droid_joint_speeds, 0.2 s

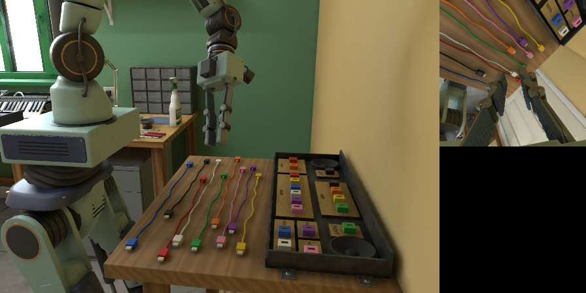R joints -37 14 -15 133 -34 50 -9, 348 -7 176, 2 -51 -86, 84 -46 30, 23. Torso joints 421. Base. Camera 491 -766 384, -17 94 -29, 98 17 -1

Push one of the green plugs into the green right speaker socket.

[0.14, 0.35, -0.13, 0.27, -0.76, -0.24, -0.41, 0.84, 0.000, 0.000, 0.000, 0.00]
